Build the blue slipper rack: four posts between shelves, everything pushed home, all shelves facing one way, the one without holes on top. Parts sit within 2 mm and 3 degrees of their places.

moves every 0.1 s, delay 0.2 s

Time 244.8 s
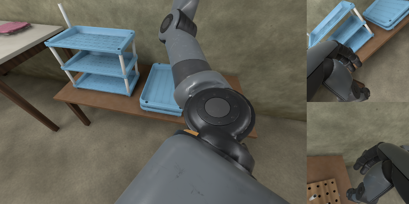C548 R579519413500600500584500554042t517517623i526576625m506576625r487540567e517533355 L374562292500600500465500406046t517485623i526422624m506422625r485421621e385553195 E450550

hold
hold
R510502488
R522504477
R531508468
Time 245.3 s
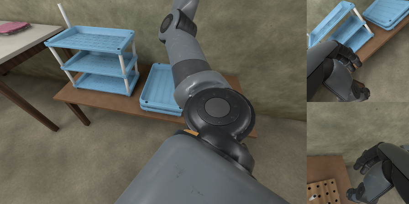C548 R580519412500600500584500554042t517517623i526576625m506576625r487540567e518534355 L374562292500600500465500406046t517485623i526422624m506422625r485421621e385553195 E450550

R535512463500499500500
R535519462
R533525464
R530531468499499500500
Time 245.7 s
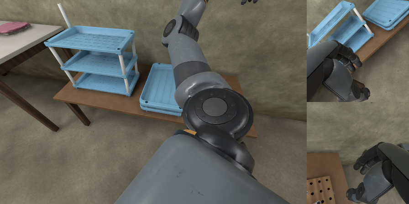C548 R593523398500600500584500555042t517517623i526576625m506576625r487540567e522540356 L374562292500600500465500406046t517485623i526422624m506422625r485421621e385553195 E450550

R528535471
R525540473
R522544476
R518547480
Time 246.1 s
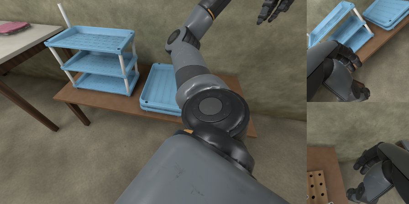C548 R606537384500600500583500556042t517517623i526576625m506576625r487540567e524548357 L374562292500600500465500406046t517485623i526422624m506422625r485421621e385553195 E450550

R516548482499499500500
R514549484
R513551486
R511552488500500499500
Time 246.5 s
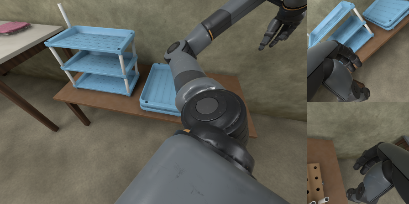C548 R614558376499600500583501556042t517517623i526576625m506576625r487540567e523558356 L374562292500600500465500406046t517485623i526422624m506422625r485421621e385553195 E450550

R509552490
R507553492
R506553493500499500500
R505553494e493516494
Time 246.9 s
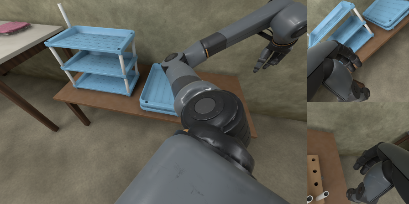C548 R618581371500600500582500557042t517517623i526576625m506576625r487540567e520568353 L374562292500600500465500406046t517485623i526422624m506422625r485421621e385553195 E450550

R505554495e493516493
R503554496
R502553497
R501547498
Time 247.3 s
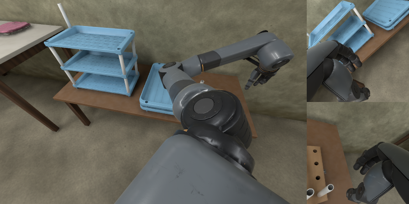C548 R621604369500600500582500557042t517517623i526576625m506576625r487540567e517575350 L374562292500600500465500406046t517485623i526422624m506422625r485421621e385553195 E450550

R501537499
R500521499
hold
hold
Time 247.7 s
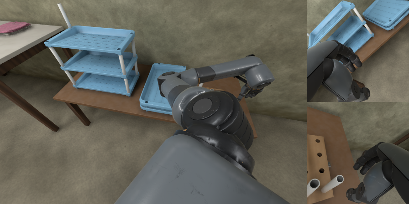C548 R621623368500600500582500557042t517517623i526576625m506576625r487540567e516581347 L374562292500600500465500406046t517485623i526422624m506422625r485421621e385553195 E450550

hold
hold
hold
R499508507499499500500
R498516513
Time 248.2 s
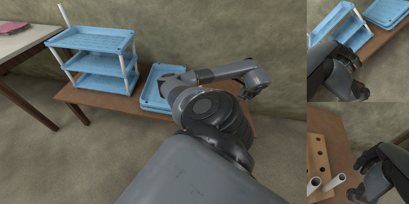C548 R621623368500600500582500557042t517517623i526576625m506576625r487540567e516581347 L374562292500600500465500406046t517485623i526422624m506422625r485421621e385553195 E450550

R498522513
R499525509
R499527504
R500526501t500503500i500497500m500497500e501507496
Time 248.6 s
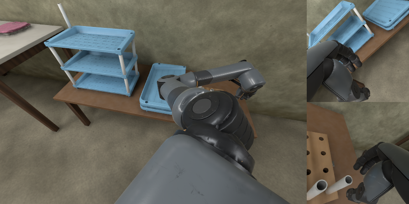C548 R620631372500600499581501558042t517517623i526576625m506576625r487540567e516584345 L374562292500600500465500406046t517485623i526422624m506422625r485421621e385553194 E450550

R500525500t500508500i499492500m500492500e501506497
R500522500t500512500i499488500m500488500
R500513500t500511500i499488500m500488500
Rt500509500i499494500m500495500
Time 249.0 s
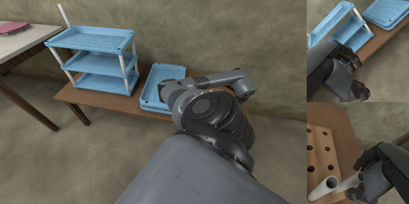C548 R620642373500600499581500558032t517522623i526571625m506571625r487540567e516587344 L374562292500600500465500406046t517485623i526422624m506422625r485421621e385553195 E450550

Rt500502500i500496500m500496500
Rt501507498i500494498m500495498
Rt503525490i499485495m500486494r500500497
Rt506539480i498479491m500481490
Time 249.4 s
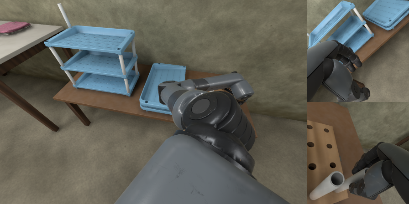C548 R620644373500600499581500558017t517529624i525563625m506563625r487540567e516587343 L374562292500600500465500406046t517485623i526422624m506422625r485421621e385553195 E450550

Rt505535483i498481492m500484491r500500497
Rt504532485i498480492m500483492r500500497
Rt504529487i498481493m500484492r500500497
R500498500t503525490i499484494m500486494r500500497
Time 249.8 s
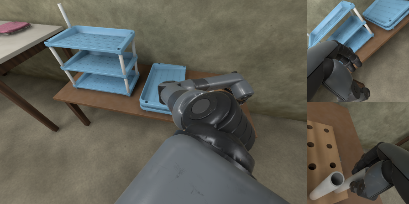C548 R620644373500600499581500558012t517533623i525561625m506561624r487540564e516587343 L374562292500600500465500406046t517485623i526422624m506422625r485421621e385553195 E450550

R500490500t503521492i499486495m500488495r500500497
R500479500t503517494i499488496m500490496
R500468500t502515496i499490497m500491497r500501498
R500460500t503519494i499488496m500490496
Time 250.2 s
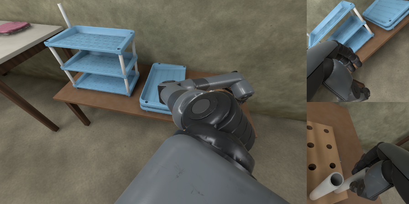C548 R620641373500600499581500558013t516532623i525561625m506561624r487540559e516586344 L374562292500600500465500406046t517485623i526422624m506422625r485421621e385553195 E450550

R500453500t505535484i498480492m500482491r500502499
R500449500t508548471i498473487m500476486
R500448500r500501499e503479511
R500448500t509548470i498472486m500474485
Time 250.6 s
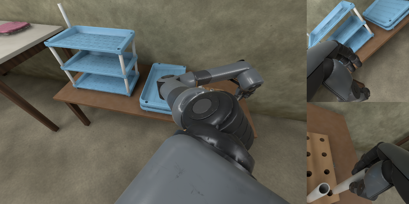C548 R620623373500600499581500558013t516531623i525560625m506560624r487542558e516580348 L374562292500600500465500406046t517485623i526422624m506422625r485421621e385553195 E450550

R501447500
R501447500500499501500
R500448501500498501500
R500448502500497500500
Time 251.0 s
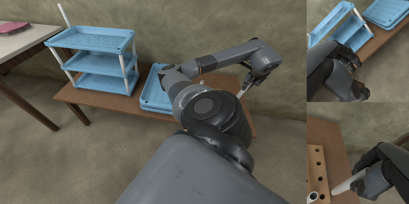C548 R620600373500600499581500558012t516533623i525560625m506561625r486543557e518571352 L374562292500600500465500406046t517485623i526422624m506422625r485421621e385553195 E450550

R498448504500496500500
R496448505500496500500
R494449507500495500500
R491450509501495500500
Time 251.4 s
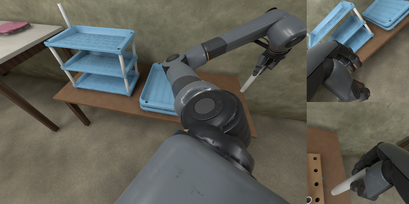C548 R620577374500600499578500562012t516533623i525560625m506561625r486543557e523562355 L374562292500600500465500406046t517485623i526422624m506422625r485421621e385553195 E450550

R488451511501494500500
R484452514500494501500
R480456518500493501500
R476460521500493500500
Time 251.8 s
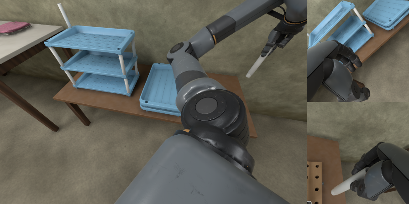C548 R615555379500600500573500568012t516533623i525560625m506561625r486543557e526552356 L374562292500600500465500406046t517485623i526422624m506422625r485421621e385553195 E450550

R471467525501493500500
R467475528501492500500
R468484527500493500500
R474492523500495501500
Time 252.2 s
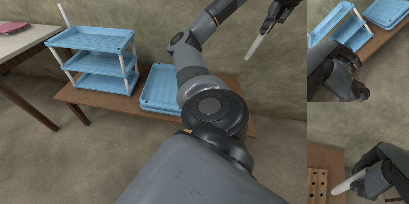C548 R604539388500600500566500575012t516533623i525560625m506561625r486543557e523545357 L374562292500600500465500406046t517485623i526422624m506422625r485421621e385553195 E450550

R485497514501497501500
hold
hold
R501500499500500500500
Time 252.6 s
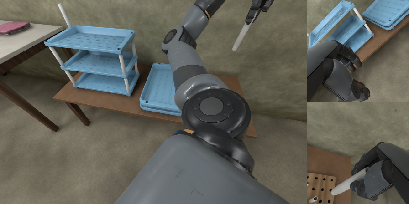C548 R595536396500600500561500580012t516533623i525560625m506561625r486543557e520544356 L374562292500600500465500406046t517485623i526422624m506422625r485421621e385553195 E450550

Rt510547471m500473484
hold
B502500502
B508500506
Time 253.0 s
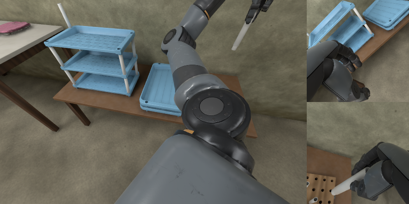C548 R595536396500600500561500580012t516533623i525560625m506561625r486543557e520544356 L374562292500600500465500406046t517485623i526422624m506422625r485421621e385553195 E450550

B516500514
B525501522
R496500502 L497502501 B533501530
B540501535
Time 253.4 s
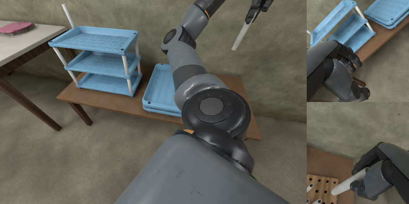C548 R595536396499600500561500580012t516532623i525560625m506561625r486543557e519544357 L373561292500600500465500406046t517485623i526422624m506422625r485421621e384553195 E450550

L498501499 B547502539
R499500501 B554502545
R497500501 B559503549
B563503552
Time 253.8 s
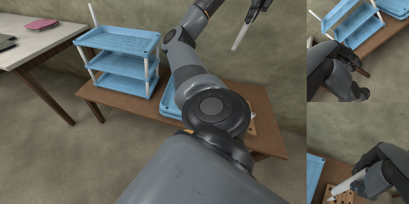C548 R595536396499600500561500580012t516532623i525560625m506561625r486543557e519544357 L373561292500600500465500406046t517485623i526422624m506422625r485421621e384553195 E450550

B566503555
B569504557
B571504559
L499500499 B571504559
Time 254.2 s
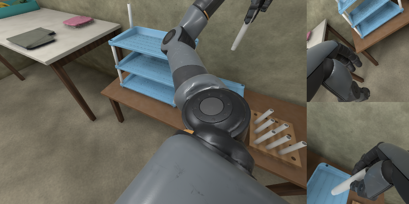C548 R594536396500600500561500580012t516533623i525560625m506561625r486543557e519545356 L373562292500600500465500406046t517485623i526422624m506422625r485421621e384553194 E450550

B570504556
B568504556
B565504554
B561503550
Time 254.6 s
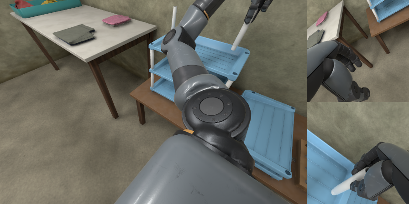C548 R594536396500600500561500580012t516533623i525560625m506561625r486543557e520545356 L373562292500600500465500406046t517485623i526422624m506422625r485421621e385553194 E450550

B556503545
Rt511547471m500472483 B551502541
B545502537
L501499500 B538502530
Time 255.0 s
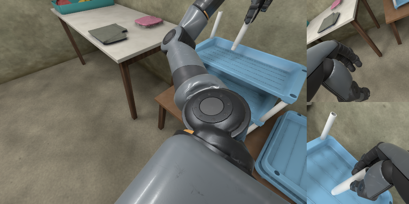C548 R594536396500600499561500580012t516532623i525560625m506561625r486543557e520545356 L373562292500600500465500406046t517485623i526422624m506422625r485421621e385553194 E450550

R502499498 B529501524
B521501516
L503498499 B513501510
R504500499
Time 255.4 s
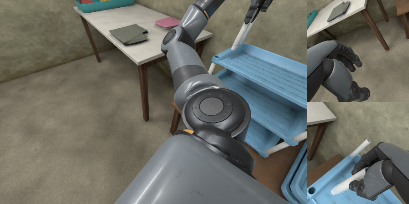C548 R595536396500600499561500580012t518532623i525560625m506560625r486543557e521545356 L374562292501600500465500407046t517485623i526422624m506422625r485421621e385553194 E450550

R502500499
hold
hold
hold
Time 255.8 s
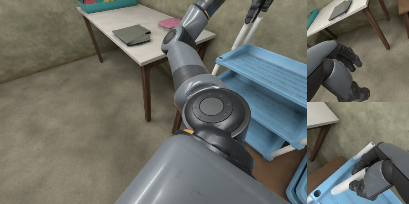C548 R595536396500600500561500580012t518532623i525560625m506560625r486543557e520545357 L373561292500600500465500407046t517485623i526422624m506422625r485421621e384553195 E450550

hold
hold
hold
hold
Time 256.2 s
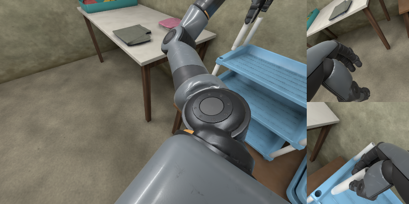C548 R595536396500600500561500580012t518532623i525560625m506560625r486543557e520544356 L374562292500600500465500406046t517485623i526422624m506422625r485421621e385553195 E450550

hold
R493498509500498500500 B500500500
R488499516500496500500
R490513512
R496527504
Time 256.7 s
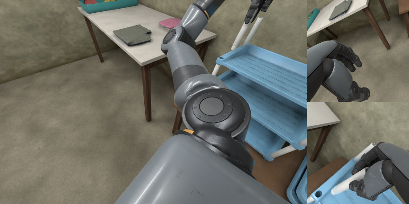C548 R593536399500600500559500581012t518532623i525560625m506560625r486543557e519544356 L373562292500600500465500406046t517485623i526422624m506422625r485421621e385553195 E450550

R500521500
R501508500
hold
R500499499
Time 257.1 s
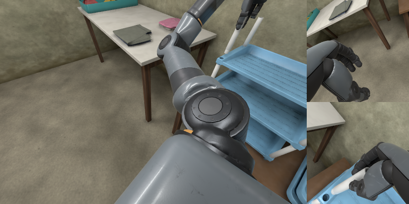C548 R591543401500600500558500582012t518532623i525560625m506560625r486543557e516549356 L373562292500600500465500406046t517485623i526422624m506422625r485421621e385553194 E450550

Rt508547471
hold
hold
R501499499
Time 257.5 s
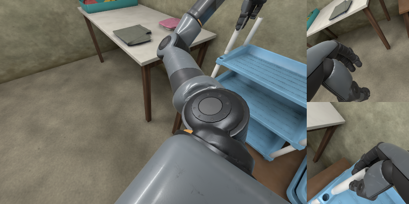C548 R591543401500600500558500582012t517532623i525560625m506560625r486543557e516549356 L374562292500600500465500406046t517485623i526422624m506422625r485421621e385553195 E450550

hold
hold
hold
R494502498
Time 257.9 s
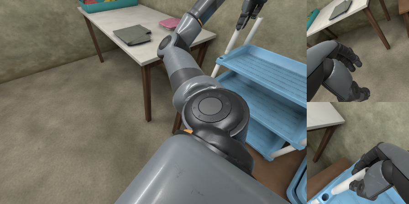C548 R592543401500600500558500582012t517532623i525560625m506560625r486543557e517549356 L373562292500600500465500406046t517485623i526422624m506422625r485421621e385553195 E450550

R489504495501499499500
R486505493501499498500
R486506493501500498500
R491506495
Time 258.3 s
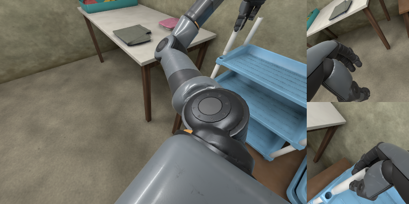C548 R588545399501600501557499582012t517532623i525560625m506560625r486543557e513552355 L374562292500600500465500406046t517485623i526422624m506422625r485421621e385553195 E450550

R497506498500500499500
R501506500
R502506501
R502505500
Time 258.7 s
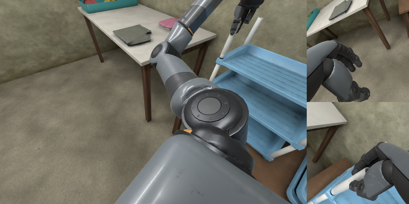C548 R586547398503600501557497582012t517532623i525560625m506560625r486543557e510555354 L374562292500600500465500406046t517485623i526422624m506422625r485421621e385553195 E450550

R502505500
R501505500
R500505500
R500503500t507547472
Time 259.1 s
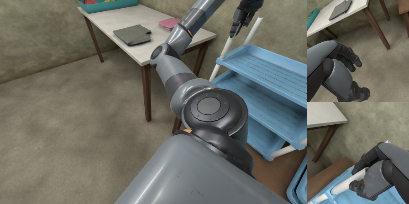C548 R586550398503600501557497582012t517532623i525560625m506560625r486543557e510557354 L374562292500600500465500406046t517485623i526422624m506422625r485421621e385553195 E450550

hold
hold
R500502500t504526490i499485495m500485493
R500505500t501500500i500501500m500499500
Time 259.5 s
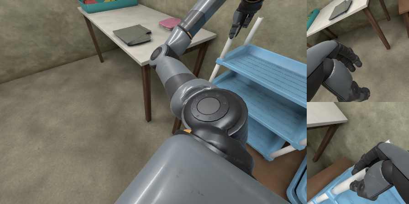C548 R586551398503600501557497582012t516532623i525560625m506561625r486543557e510557354 L374562292500600500465500406046t517485623i526422624m506422625r485421621e385553195 E450550

R500506500500500501500t501499500m500501500
R500505500501499500500t500499500i500502500m500501500
R500507500503499499500t500499499i500502499m500502499
R500512500504500498500t500499499i500502499m500502499
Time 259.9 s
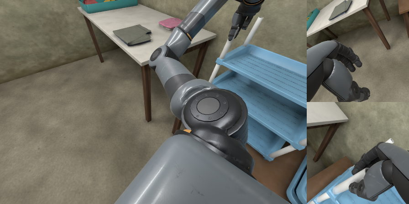C548 R586553398503600502557497582017t517529623i525562625m506562625r486543557e509558353 L373562292500600500465500406046t517485623i526422624m506422625r485421621e385553195 E450550

R501515499506501496500t500493500i501508500m500508499r500499504
R500517500507500496500t500488501i501513501m500513500r500499505
R500516500506500496500r500499505
R500514500504500497500t500494500r500499505
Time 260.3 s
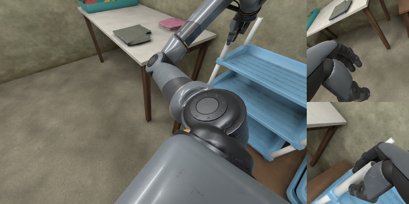C548 R586559398507599510556488582031t516523623i526570625m506570624r487542560e505565350 L374562292500600500465500406046t517485623i526422624m506422625r485421621e385553195 E450550

R500513500t500499500r500499505
R500513500
R500516500
R501520501499500501500
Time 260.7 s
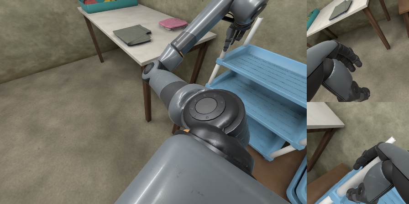C548 R587563399510598515556482581042t516517623i526576625m506576625r487540566e503570349 L374562292500600500465500406046t517485623i526422624m506422625r485421621e385553195 E450550

R501520503
hold
R502504504500500500500i500499500m500499500
hold
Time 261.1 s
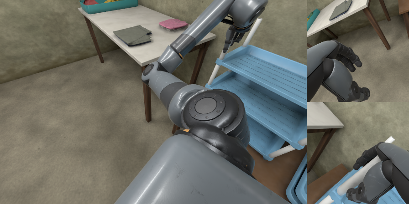C548 R587563399511598516556481580042t516518623i526576625m506576625r487540566e503570349 L374562293500600500465501406046t517485623i526422624m506422625r485421621e385553196 E450550

R502505503
hold
hold
R501503501
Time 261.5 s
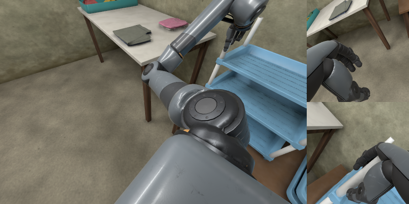C548 R587562399511598516556480580041t516518623i526575625m506576625r487540566e503570348 L374562292500600500465500406046t517485623i526422624m506422625r485421621e385553195 E450550

hold
R500502501
R500501501
R500499501499500501500i500501500m500501500
R500489501498500502500
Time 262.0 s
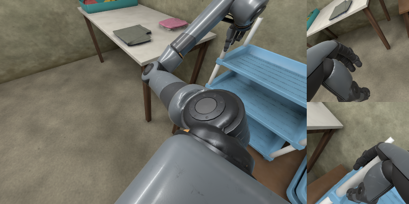C548 R587562399511598516556480580041t516518623i526575625m506576625r487540566e503570348 L374562292500600500465500406046t517485623i526422624m506422625r485421621e385553195 E450550

R501477501496500502500
R501464500495500503500
R500456500495500504500
R500453500494500504500
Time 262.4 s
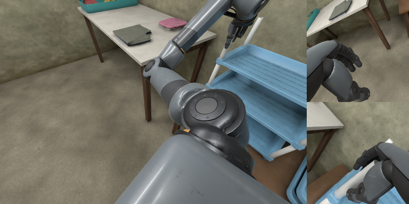C548 R587556399509599512557485581042t516518623i526576625m506576625r487540566e506562352 L374562292500600500465500406046t517485623i526422624m506422625r485421621e385553195 E450550

R500453500494500504500
R503454500494500504500e513450505 Le500500500
R506456500495500505500e509444500
R511465500497500503500e512453498
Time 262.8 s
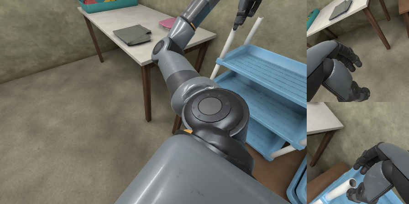C548 R587536398503600503557496582042t516518623i526576625m506576625r487540566e514544355 L373562292500600500465500406046t517485623i526422624m506422625r485421621e385553195 E450550

R515476499e514471498
R511489500e509487499
R504497501501501500500
hold
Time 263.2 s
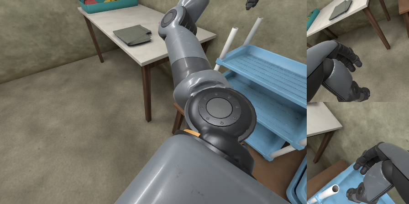C548 R592522398499600499558502582042t516518623i526576625m506576625r487540566e519530355 L373562292500600500465500406046t517485623i526422624m506422625r485421621e385553195 E450550

hold
hold
hold
hold
